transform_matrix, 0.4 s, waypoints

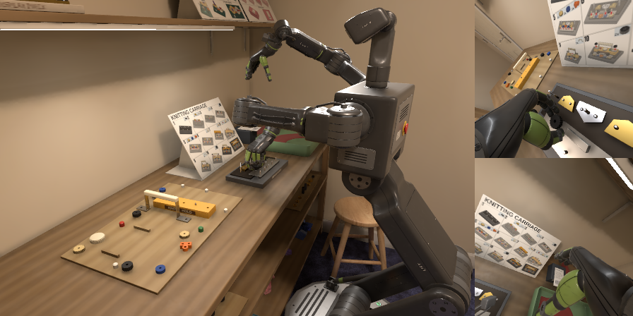R 563 -179 385, 0 0 -100, 100 0 0, 96, tips 15 -12 123, 21 106 124, 4 106 125, -13 107 122, -28 104 102. L 449 9 55, -1 0 -100, -40 -92 0, 29, tips 15 -24 124, 24 -69 125, 6 -69 125, -10 -40 66, -22 -39 59. Base. Camera -219 1031 574, 56 -74 -37, -80 -59 -1
right matrix: 0.000 1.000 -0.002 0.563 1.000 0.000 0.001 -0.179 0.001 -0.002 -1.000 0.385; gripper: 0.096; thumb: 0.015 -0.012 0.123; index: 0.021 0.106 0.124; middle: 0.004 0.106 0.125; ring: -0.013 0.107 0.122; little: -0.028 0.104 0.102
left matrix: 0.918 -0.397 -0.009 0.449 -0.397 -0.918 -0.001 0.009 -0.008 0.004 -1.000 0.055; gripper: 0.029; thumb: 0.015 -0.024 0.124; index: 0.024 -0.069 0.125; middle: 0.006 -0.069 0.125; ring: -0.010 -0.040 0.066; little: -0.022 -0.039 0.059
base: 0.000 0.000 0.000

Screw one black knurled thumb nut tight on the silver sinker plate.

right matrix: 0.000 1.000 -0.002 0.563 1.000 0.000 0.000 -0.178 0.000 -0.002 -1.000 0.385
left matrix: 0.909 -0.416 -0.010 0.449 -0.416 -0.909 0.001 0.009 -0.009 0.003 -1.000 0.054; gripper: 0.022; thumb: 0.015 -0.028 0.124; index: 0.024 -0.065 0.125; middle: 0.006 -0.065 0.125; little: -0.021 -0.039 0.059
